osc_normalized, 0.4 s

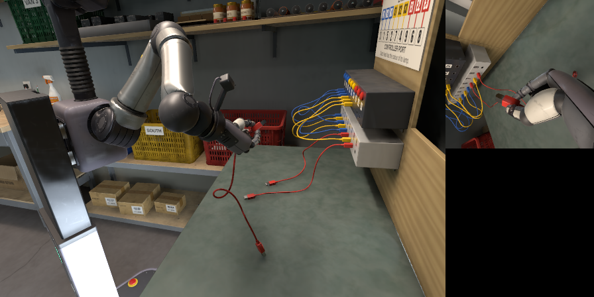R 234 -524 333, 96 27 -4, 12 -56 -82, 2, tips 13 29 104, 13 50 105, 6 38 53, -9 37 47. Base. Camera -194 -878 521, 62 68 -39, 71 -70 -7

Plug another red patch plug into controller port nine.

[0.008, -0.013, 0.453, 0.307, -0.030, -0.405, 1.00, 0.000, 0.000, 0.000, 0.000, 0.000, 0.000, 0.000, 0.000, 0.000, 0.000, 0.000, 0.000, 0.000, 0.000, 0.000]
